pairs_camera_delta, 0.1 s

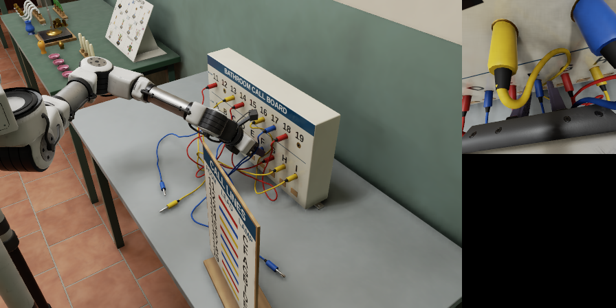R 81 -14 1313, 58 32 75, 56 52 -65, 32. Base. Camera 885, -2 -80 -60

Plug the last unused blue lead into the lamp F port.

position x=-3 y=-1 z=-4 rotation rx=-1.7 ry=-0.4 rz=+0.6 | base forward=+0 left=+0 turn_left=+0.0
